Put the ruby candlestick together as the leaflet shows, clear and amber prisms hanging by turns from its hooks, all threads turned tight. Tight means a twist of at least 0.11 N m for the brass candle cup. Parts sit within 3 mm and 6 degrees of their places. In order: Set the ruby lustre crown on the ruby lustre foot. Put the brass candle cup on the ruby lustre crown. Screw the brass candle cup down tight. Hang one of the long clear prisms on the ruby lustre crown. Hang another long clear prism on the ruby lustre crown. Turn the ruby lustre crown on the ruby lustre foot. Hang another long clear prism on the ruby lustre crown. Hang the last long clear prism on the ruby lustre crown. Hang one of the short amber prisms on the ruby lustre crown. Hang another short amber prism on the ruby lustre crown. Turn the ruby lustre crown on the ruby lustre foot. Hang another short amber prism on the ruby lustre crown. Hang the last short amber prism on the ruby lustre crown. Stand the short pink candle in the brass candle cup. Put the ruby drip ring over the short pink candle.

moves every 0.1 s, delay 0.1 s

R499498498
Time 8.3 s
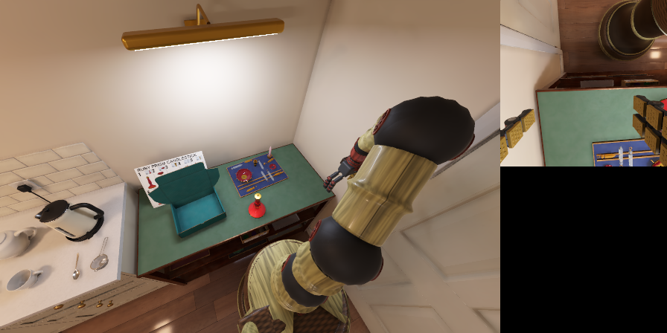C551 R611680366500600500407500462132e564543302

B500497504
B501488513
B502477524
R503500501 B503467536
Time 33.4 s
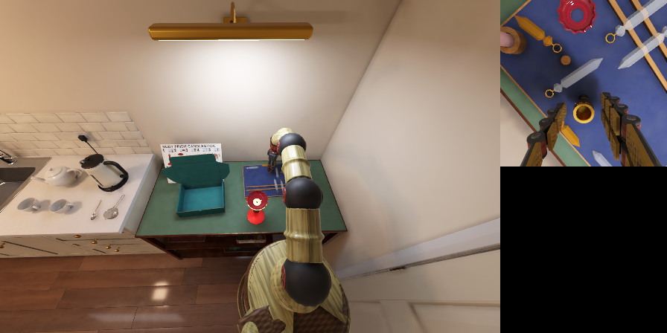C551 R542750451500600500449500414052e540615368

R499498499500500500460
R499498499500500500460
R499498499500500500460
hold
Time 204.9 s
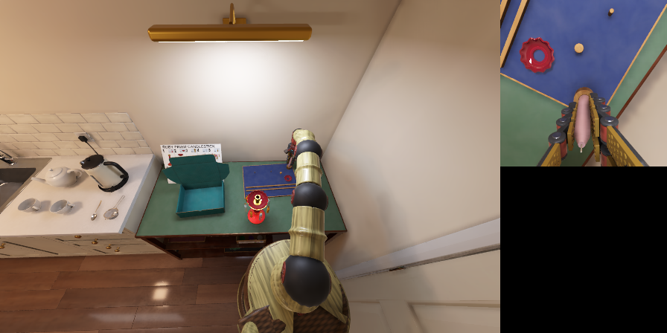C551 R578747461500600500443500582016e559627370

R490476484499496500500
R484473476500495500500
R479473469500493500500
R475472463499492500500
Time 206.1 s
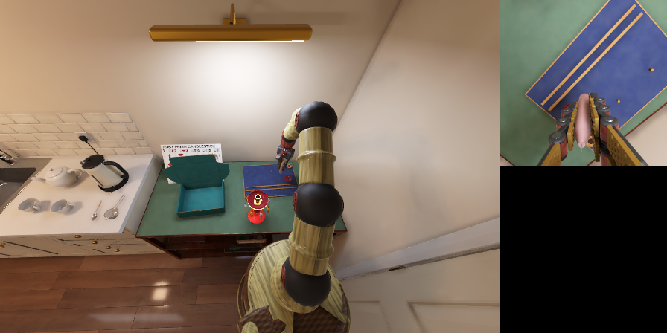C551 R551714421500600501422500563016e545571348

R473471461498495500500
R473472460498495501500
R472472460499495501500
R472473459499496500500
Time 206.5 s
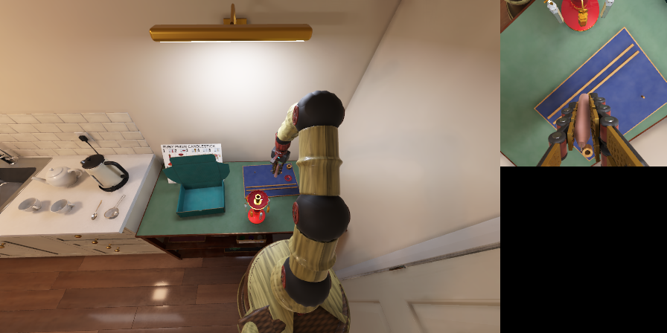C551 R539702405500600501418500557016e539557335

R472474458499496500500
R471476459499496501500
R470477459499497501500
R470478458499497500500
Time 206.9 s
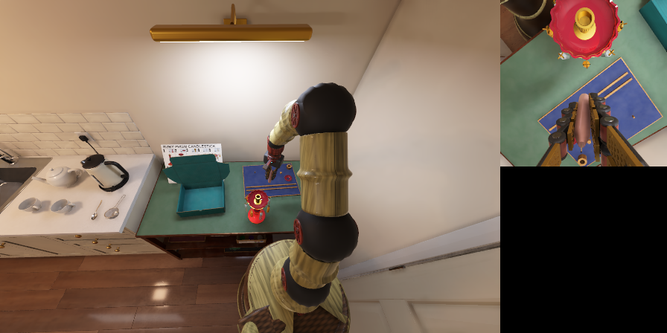C551 R527692387500600501414500551016e533546319

R471479458499497500500
R473483460498497501500
R475487464498497501500
R481492472
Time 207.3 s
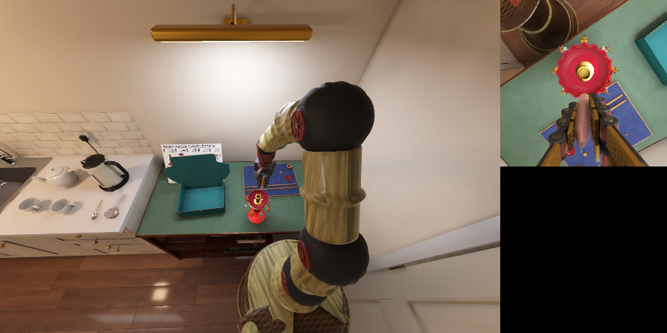C551 R515684371501600501412500548016e529538304

R487497481499499501500
R493501490
R497502496
R500501499500500500500
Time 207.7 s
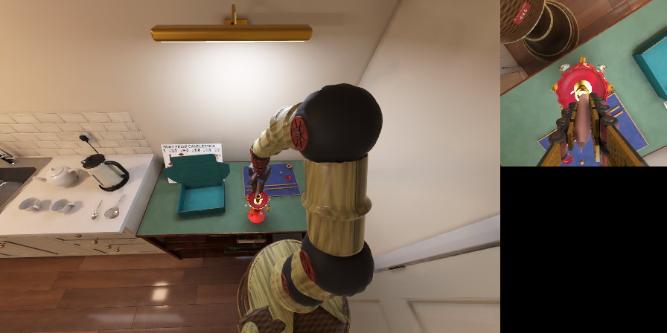C551 R510684364500600500411500546016e528536298

hold
hold
hold
hold
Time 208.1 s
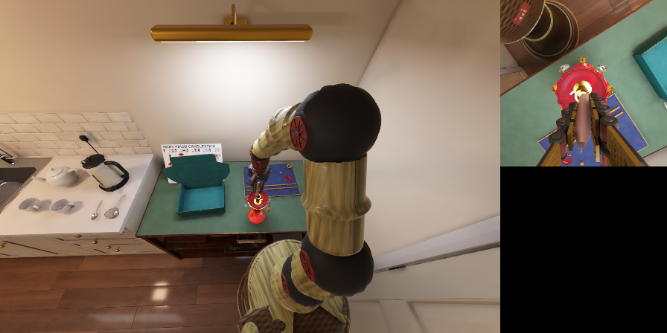C551 R509684363500600500411500546016e528536298

R502499500
R503500500
hold
hold
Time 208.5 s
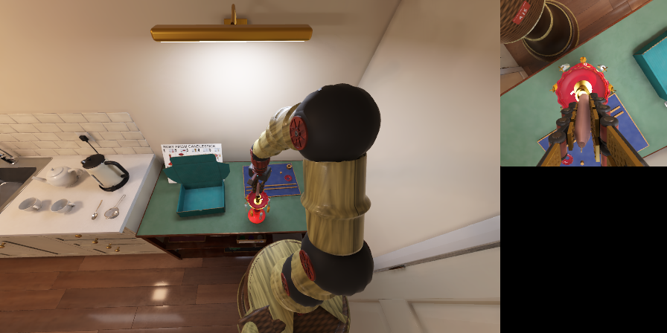C551 R510685363500600500411500546016e528536298

R501498499
hold
R501499499
R502501499
R502503499
R502504499
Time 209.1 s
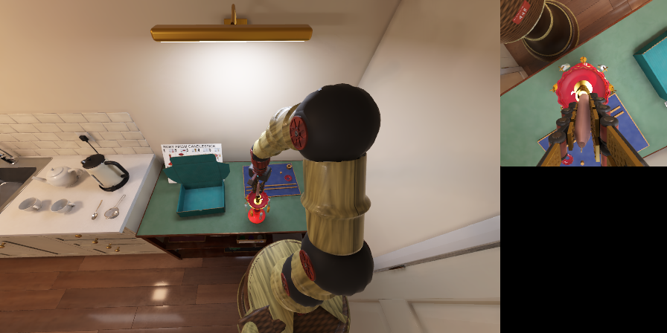C551 R510685363500600500411500546016e528536298

R502504499
R502504499
R501504499
R501504499
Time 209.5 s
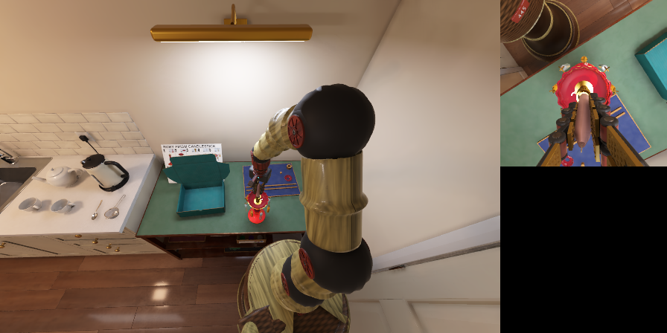C551 R510688363500600500411500546016e527537300

R501505499
R501506499
R501507499
R501507499
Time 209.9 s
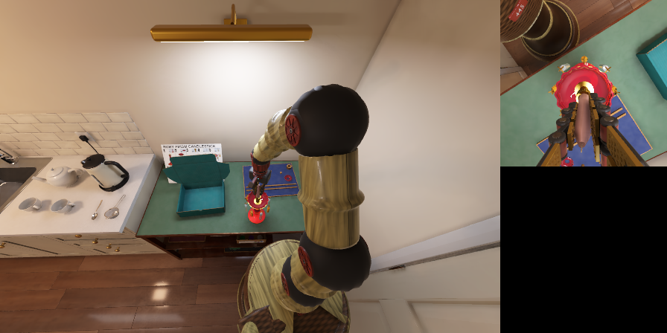C551 R510690363500600500411500546016e527538302

R501506499
R501504499
R501502499
hold
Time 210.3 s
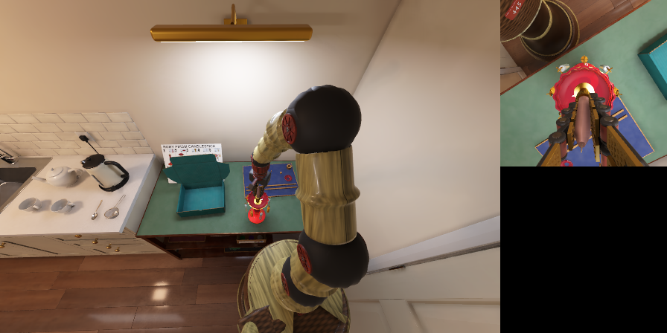C551 R511694363500600500411500546016e526540304

hold
hold
R501498499500500500534
hold
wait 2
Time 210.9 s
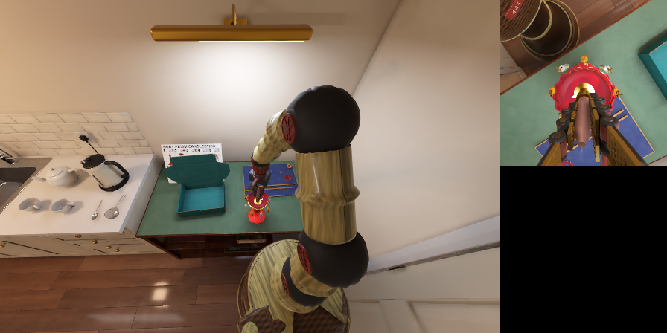C551 R511694363500600500411500546016e526540305

hold
hold
hold
hold
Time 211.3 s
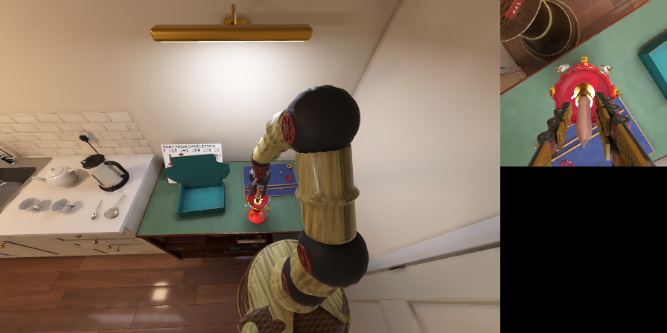C551 R511694363500600500411500546040e526540305

hold
hold
hold
hold
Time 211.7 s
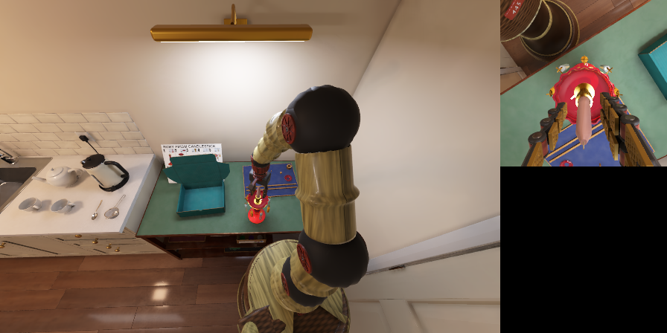C551 R511694363500600500411500546050e526540305

hold
R503499504
R506498509500500500503
R510498516
R514499522500500500507
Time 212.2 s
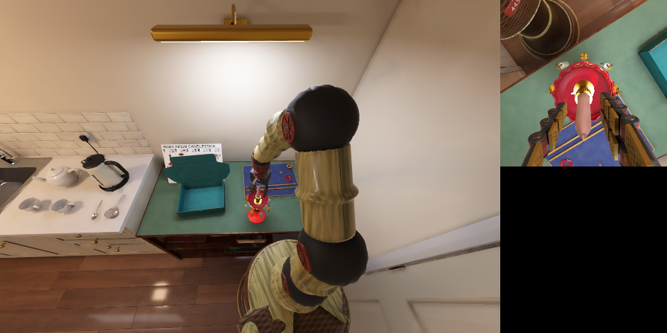C551 R512694365500600500411500546050e526540306

R519504529500501500500
R524510532500501500511
R528517533501502500500
R530523533501503500504
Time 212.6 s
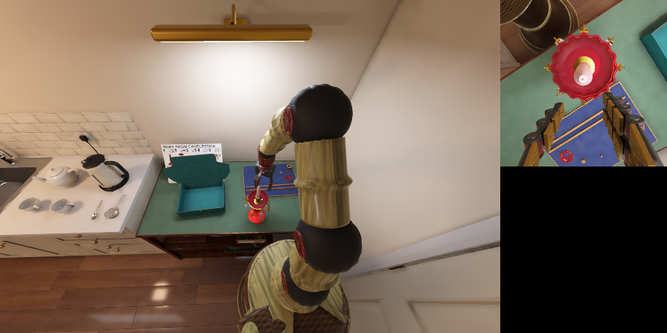C551 R519696377500600499412500547061e529544315

R532527532501503500500
R532528531501503500505
R532528531501503499500
R532529531501503499505
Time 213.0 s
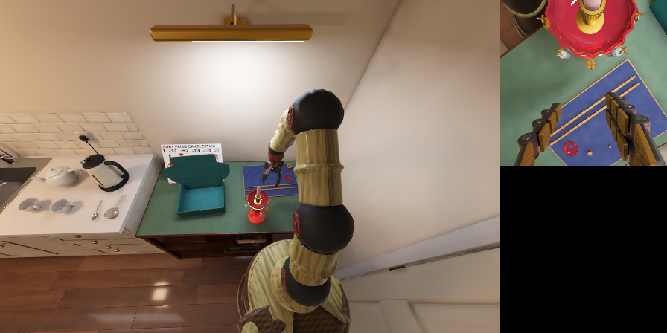C551 R532707391499600499414500551068e535554330

R531529531501503499500
R531529531502503499500
R531529531502502499500
R531529531501502500500
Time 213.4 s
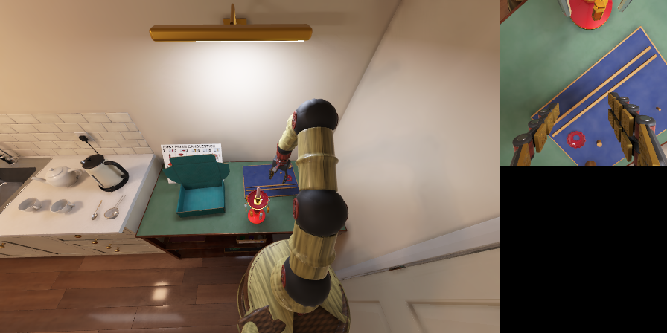C551 R545720405500600499416500555073e542567343

R531529531501503500500
R531529531501503499500
R530528531502503499500
R529528530502503499500
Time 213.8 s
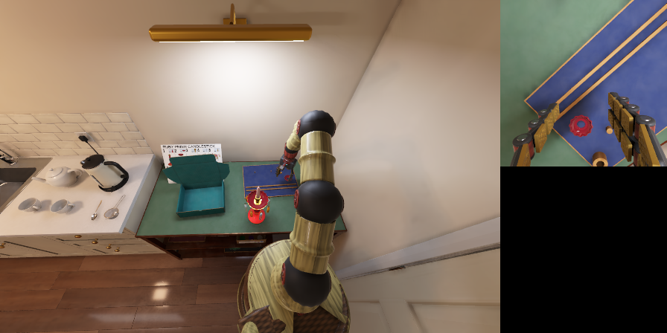C551 R559734419499600499419500558073e550583354

R526525527501503499500
R522521523501502499500
R515514517
R510508510502501499500
